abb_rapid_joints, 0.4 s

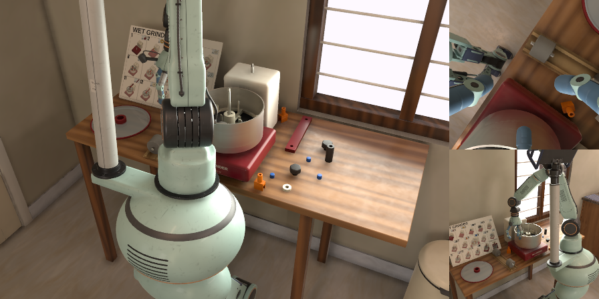R joints -34 11 122 9 48 23, 258 242 237, -21 9 -97, 98 9 -20, 72, tips 0 -44 147, 38 22 147, -38 22 147. Torso joints 278. Base. Camera -789 -484 979, 71 36 -61, 44 -90 -2
MoveAbsJ [-34.4,10.8,122.2,9.4,47.9,23.3], vmax, fine, tool0;
g_MoveTo 71.5;
Set_thumb [0.0,-44.1,146.8];
Set_index [37.8,21.9,146.6];
Set_middle [-37.7,21.7,146.8];
Set_torso [277.8];
Set_base [0.0,0.0,0.0];

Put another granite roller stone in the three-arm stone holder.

MoveAbsJ [-41.8,24.4,118.0,5.9,39.5,31.9], vmax, fine, tool0;
g_MoveTo 71.1;
Set_index [37.2,21.9,146.6];
Set_middle [-37.7,21.5,146.9];
Set_base [-0.1,0.1,0.0];
